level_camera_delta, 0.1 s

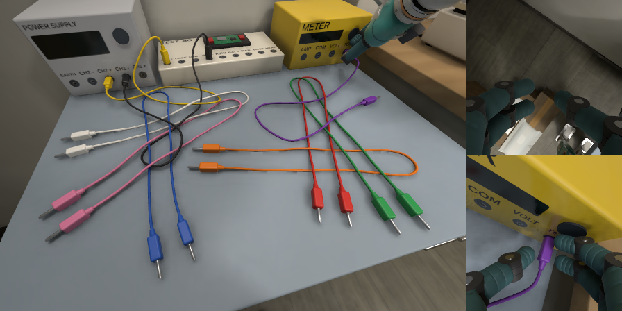R 277 190 456, 3 73 69, 70 -51 51, 18, tips 0 -18 145, 12 17 146, -12 18 147. L -496 -2 149, -33 94 5, 66 20 72, 18, tips 0 18 146, 12 -18 147, -12 -17 147. Base. Head -15 52. Camera 237, 0 79 61, 100 0 0

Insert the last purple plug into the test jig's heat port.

R498477480498512504503t500501500i500506502m500500500 L500500500500500500499t500500500i500499500m500500500 B500500500 E501500
